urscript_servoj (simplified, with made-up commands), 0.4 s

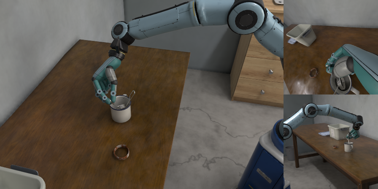R joints -44 33 15 64 49 66 -19, 663 667 129, -75 11 -65, 39 87 -31, 0, tips 18 49 147, 28 61 148, 7 64 149, -12 51 67, -26 50 60. Camera 15 902 741, 65 -38 -66, -51 -86 -1
servoj([-0.7681, 0.5812, 0.2537, 1.1184, 0.8594, 1.1488, -0.3361])
rq_move(255)
set_thumb([0.018, 0.049, 0.147])
set_index([0.028, 0.061, 0.148])
set_middle([0.007, 0.064, 0.149])
set_ring([-0.012, 0.051, 0.067])
set_little([-0.026, 0.050, 0.060])

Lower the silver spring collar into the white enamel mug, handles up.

servoj([-0.7685, 0.5839, 0.2595, 1.1217, 0.8615, 1.1395, -0.3450])
set_thumb([0.019, 0.062, 0.142])
set_index([0.027, 0.055, 0.146])
set_middle([0.006, 0.054, 0.143])
